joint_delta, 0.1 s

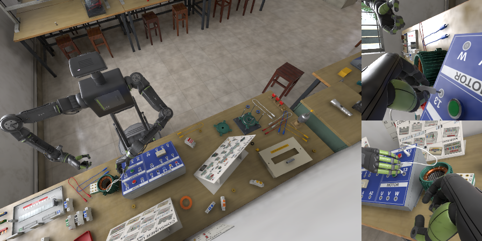R joints -31 116 -26 116 58 42 83, 354 -282 931, -1 87 -50, 100 3 4, 12, tips 17 28 106, 17 66 107, 7 44 74, -10 40 66, -21 39 60. L joints 66 19 -73 86 89 -45 -87, 521 -102 925, 58 -40 -71, 57 82 0, 0, tips 15 -40 123, 21 -60 126, 4 -52 125, -13 -49 122, -28 -52 109. Torso joints 414. Base. Camera 950 167 2018, -48 19 -86, 43 90 -4

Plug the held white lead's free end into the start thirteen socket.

R501500499501500500499501i500500500m500500500r500500500l500500500 L498498501493502500492499t503488496i500511496m500501500r500500500l500500500 B500500500
